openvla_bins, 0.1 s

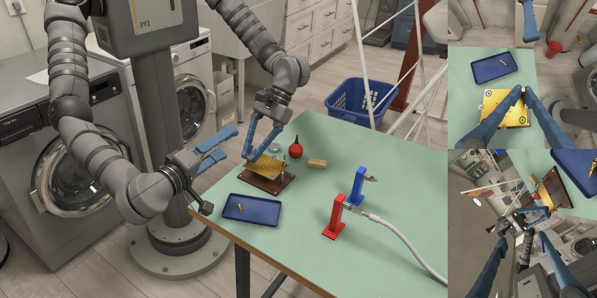R 1 -13 814, 62 -43 65, -30 64 71, 70. L 70 20 937, -43 89 13, -65 -41 64, 4. Camera 639, -4 -81 -58

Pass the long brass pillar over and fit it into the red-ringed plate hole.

128 128 128 128 128 128 144 128 129 128 128 128 128 0
